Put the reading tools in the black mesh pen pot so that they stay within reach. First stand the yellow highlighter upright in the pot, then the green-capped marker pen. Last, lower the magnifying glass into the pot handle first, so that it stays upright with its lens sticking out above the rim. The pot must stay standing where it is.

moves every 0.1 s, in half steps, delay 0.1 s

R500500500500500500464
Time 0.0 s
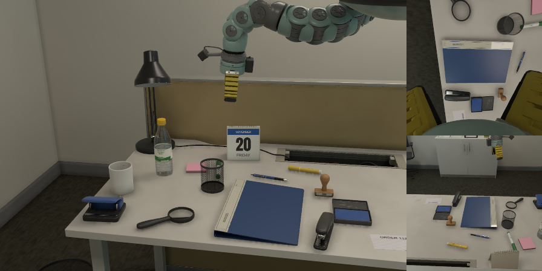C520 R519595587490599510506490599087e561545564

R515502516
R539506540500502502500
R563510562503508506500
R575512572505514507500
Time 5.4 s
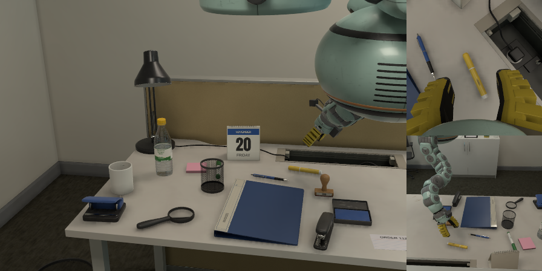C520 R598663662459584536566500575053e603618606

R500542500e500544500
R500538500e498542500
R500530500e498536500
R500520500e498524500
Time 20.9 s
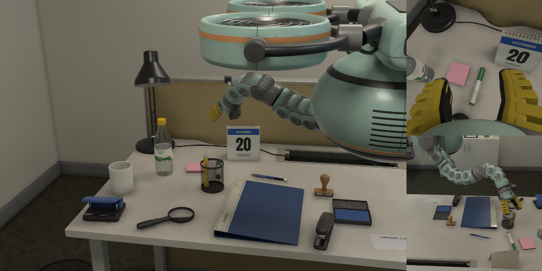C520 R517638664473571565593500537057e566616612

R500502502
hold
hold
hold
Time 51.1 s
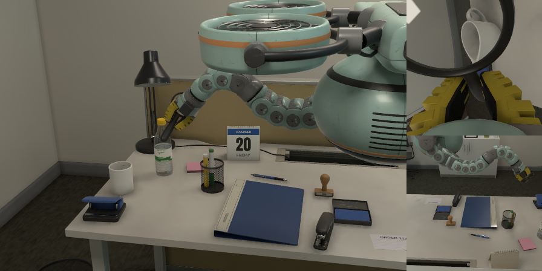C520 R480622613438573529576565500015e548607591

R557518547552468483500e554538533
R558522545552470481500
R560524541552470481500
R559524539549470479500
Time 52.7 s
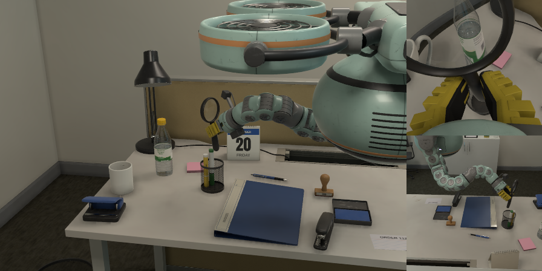C520 R509643631440554559572506569015e580628603

R503570495499508516500
R502566498
R502560500
R500550498
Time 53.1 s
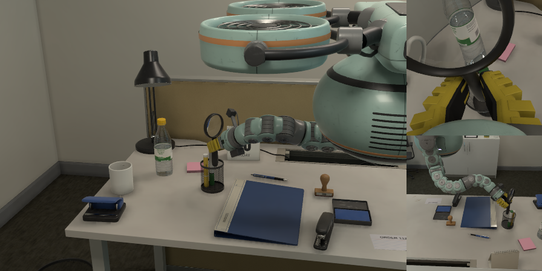C520 R510656631438550561574511566015e583636599

R500540500
R500528500
R500516500
hold
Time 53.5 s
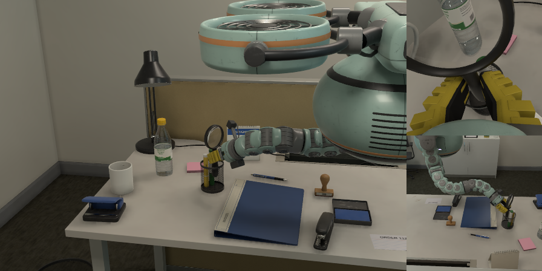C520 R510663631438550561574511566015e584639597

hold
hold
R500500500500500502540
R500500500500500502540
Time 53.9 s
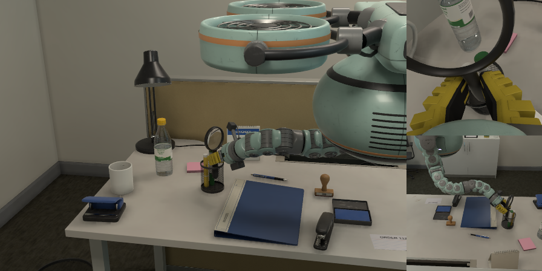C520 R510664631438550561574512566015e584640597

R500500500500500500540
R498498500500500500540
R500498500500500500540
R500498500500500500540
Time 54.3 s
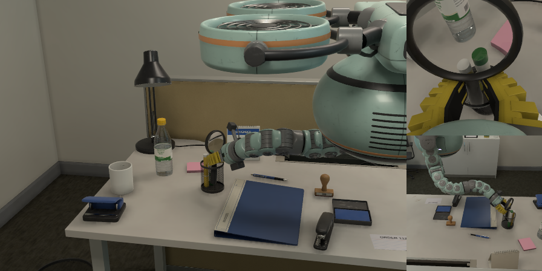C520 R510664630438549561574512566030e584640597

R500500500500500500540
R500500500500500500536
hold
hold
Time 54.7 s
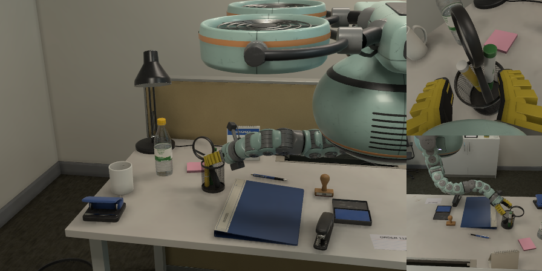C520 R510664630438549561574512566064e584640597

hold
hold
hold
hold
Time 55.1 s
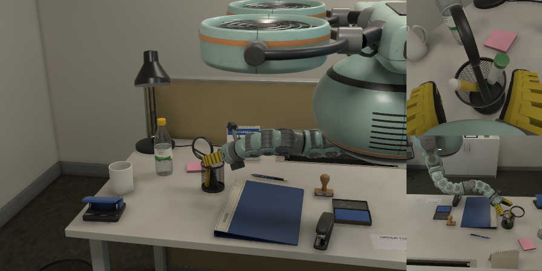C520 R510664630438549561574512566075e584640597

hold
hold
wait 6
R510488490
R525474478
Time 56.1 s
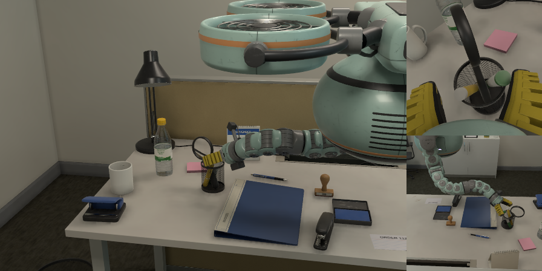C520 R511662629438549561574512566075e584639597

R535462468
R538450463
R540434461
R540424463
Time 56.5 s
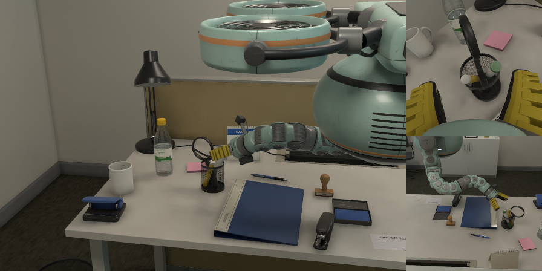C520 R518652622437549560574512567075e591636598

R531438470
R519456482
R512466488
R512466488e494492491
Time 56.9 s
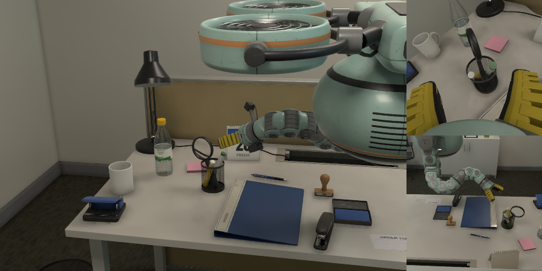C520 R523641617437549560574512567075e592632598

R512466486e490510467
R509476490e489518461
R505488495e494512475
hold
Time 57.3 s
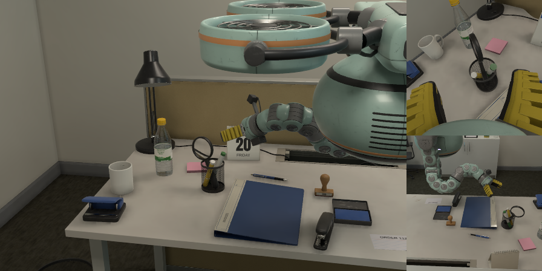C520 R525636615438549560574512566075e590634592

hold
hold
hold
hold
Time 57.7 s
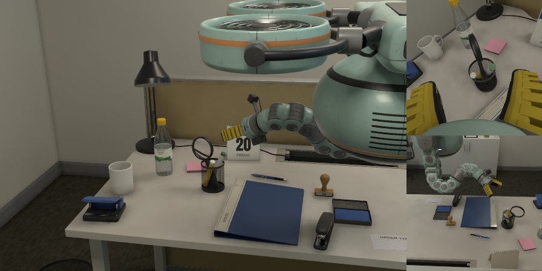C520 R525636615438549561574512566075e590634592

hold
hold
hold
hold
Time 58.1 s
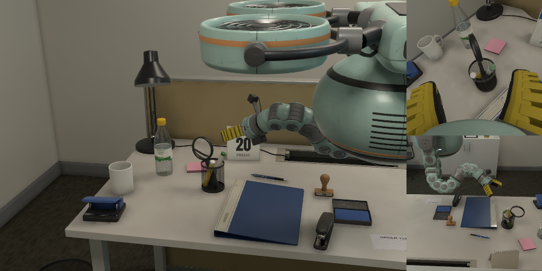C520 R525636615438549561574512566075e590634592

done
